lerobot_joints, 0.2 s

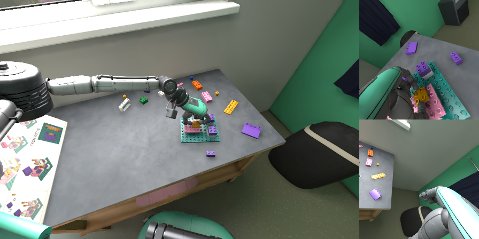R joints 65 110 -19 130 103 -76 32, 395 -339 377, 0 0 -100, 100 0 0, 96, tips 15 -12 123, 21 106 124, 4 106 125, -13 107 122, -28 104 102. L joints 94 39 -104 93 104 -39 -35, 516 41 35, -2 0 -100, -21 98 1, 16, tips 17 -25 107, 17 -67 108, 7 -45 63, -10 -43 56, -22 -42 51. Torso joints 172. Base. Head 12 40. Camera 174 18 507, 59 16 -79, 20 -98 -5
{"right_j1.pos": 64.6, "right_j2.pos": 109.9, "right_j3.pos": -19.1, "right_j4.pos": 129.6, "right_j5.pos": 103.3, "right_j6.pos": -75.6, "right_j7.pos": 32.1, "right_grip.pos": 100, "right_thumb_x.pos": 15.0, "right_thumb_y.pos": -12.0, "right_thumb_z.pos": 123.1, "right_index_x.pos": 21.1, "right_index_y.pos": 105.6, "right_index_z.pos": 124.2, "right_middle_x.pos": 4.0, "right_middle_y.pos": 106.3, "right_middle_z.pos": 125.3, "right_ring_x.pos": -12.5, "right_ring_y.pos": 106.7, "right_ring_z.pos": 121.6, "right_little_x.pos": -28.1, "right_little_y.pos": 104.4, "right_little_z.pos": 102.2, "left_j1.pos": 94.4, "left_j2.pos": 39.2, "left_j3.pos": -104.2, "left_j4.pos": 92.7, "left_j5.pos": 104.4, "left_j6.pos": -39.0, "left_j7.pos": -34.9, "left_grip.pos": 17, "left_thumb_x.pos": 17.4, "left_thumb_y.pos": -24.7, "left_thumb_z.pos": 106.9, "left_index_x.pos": 17.2, "left_index_y.pos": -66.6, "left_index_z.pos": 108.2, "left_middle_x.pos": 6.6, "left_middle_y.pos": -45.2, "left_middle_z.pos": 62.6, "left_ring_x.pos": -10.0, "left_ring_y.pos": -43.1, "left_ring_z.pos": 55.7, "left_little_x.pos": -22.1, "left_little_y.pos": -42.2, "left_little_z.pos": 50.7, "t1.pos": 172.3, "forward.pos": 0.0, "left.pos": 0.0, "turn_left.pos": 0.0, "pan.pos": 12.0, "tilt.pos": 39.9}

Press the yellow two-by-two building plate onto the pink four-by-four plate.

{"right_j1.pos": 64.5, "right_j2.pos": 109.8, "right_j3.pos": -19.0, "right_j4.pos": 129.5, "right_j5.pos": 103.2, "right_j6.pos": -75.7, "right_j7.pos": 32.1, "right_grip.pos": 100, "right_thumb_x.pos": 14.9, "right_thumb_y.pos": -12.0, "right_thumb_z.pos": 123.1, "right_index_x.pos": 21.1, "right_index_y.pos": 105.6, "right_index_z.pos": 124.3, "right_middle_x.pos": 3.9, "right_middle_y.pos": 106.3, "right_middle_z.pos": 125.3, "right_ring_x.pos": -12.6, "right_ring_y.pos": 106.7, "right_ring_z.pos": 121.6, "right_little_x.pos": -28.2, "right_little_y.pos": 104.3, "right_little_z.pos": 102.2, "left_j1.pos": 94.0, "left_j2.pos": 39.0, "left_j3.pos": -104.2, "left_j4.pos": 92.3, "left_j5.pos": 104.4, "left_j6.pos": -38.9, "left_j7.pos": -35.1, "left_grip.pos": 1, "left_thumb_x.pos": 17.4, "left_thumb_y.pos": -40.7, "left_thumb_z.pos": 99.9, "left_index_x.pos": 21.2, "left_index_y.pos": -47.6, "left_index_z.pos": 98.2, "left_middle_x.pos": 6.6, "left_middle_y.pos": -44.2, "left_middle_z.pos": 64.6, "left_ring_x.pos": -10.0, "left_ring_y.pos": -43.1, "left_ring_z.pos": 56.7, "left_little_x.pos": -21.1, "left_little_y.pos": -41.2, "left_little_z.pos": 51.7, "t1.pos": 172.1, "forward.pos": 0.0, "left.pos": 0.0, "turn_left.pos": 0.0, "pan.pos": 12.0, "tilt.pos": 39.9}
